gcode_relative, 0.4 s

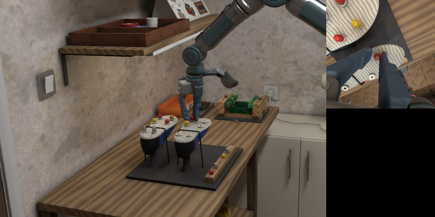R 651 -214 988, 5 -5 -100, -88 -47 -2, 23. Camera 476 1542 1557, 16 -94 -29, -99 -15 -5

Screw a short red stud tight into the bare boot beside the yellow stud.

G91 G1 X0.3 Y0.4 Z-0.4 A0.3 B-0.3 C-1.6 S9.4
